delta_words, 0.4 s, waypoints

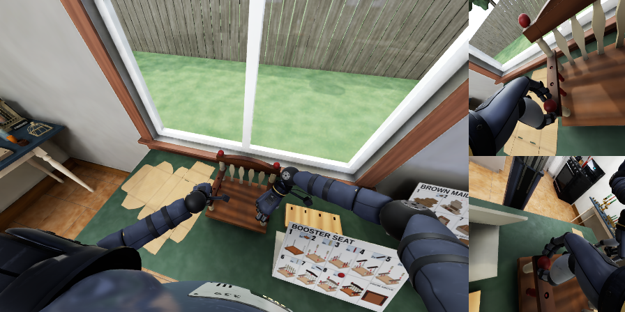R 140 702 260, 0 100 1, -78 0 -63, 31, tips 15 23 124, 23 69 125, 6 70 125, -9 40 66, -22 39 59. L -121 701 337, 1 100 0, 8 0 -100, 32, tips 15 -24 125, 24 -70 125, 6 -70 126, -10 -41 65, -22 -39 59. Base. Head 14 49. Camera 878, 0 76 65, 100 0 0

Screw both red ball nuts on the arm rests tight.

R away 1 ccw 48 close 3t500503500i500499500m500497500r500500500l500500500 L down 1 away 1 ccw 47 tipleft 1 close 4t500498500i500502501m500504500r500500501l500500500 B500500500 E500500
